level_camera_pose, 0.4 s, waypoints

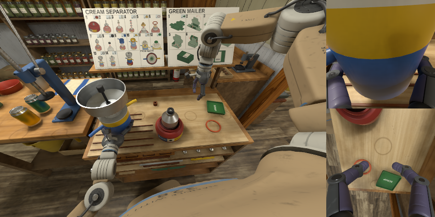R 185 388 467, 0 100 0, -15 0 99, 45, tips 0 -31 146, 0 30 146. L -237 474 333, -13 18 98, 99 0 13, 126, tips 0 72 146, 0 -73 146. Base. Head -24 47. Camera 606, 0 73 68, 100 0 0
R546597367500600500485500599045t500500500i500500500 L441619333487518598599500513126t500500500i500500500 B500500500 E500500

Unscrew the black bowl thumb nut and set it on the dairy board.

R527594354500600500458500591046 L430631332475518595597500525114t500455504i500570498
